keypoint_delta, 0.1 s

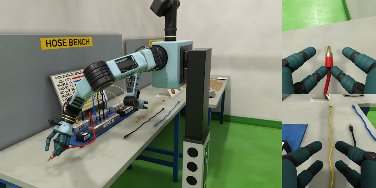R 5 491 1554, 39 39 83, 91 0 -42, 20, tips 19 -18 131, 19 18 131, -19 18 131, -19 -18 131. L -395 483 885, -35 81 -47, -80 0 60, 41, tips 19 28 131, 19 -28 131, -19 -9 131, -19 10 132. Base. Camera 574, -1 25 97, 100 2 0

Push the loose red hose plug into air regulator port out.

R500500500496500502504500498t500501500i500500500m500500500r500499500 L471467496541526519545526541i500501500m500517492r500483492 B500500500
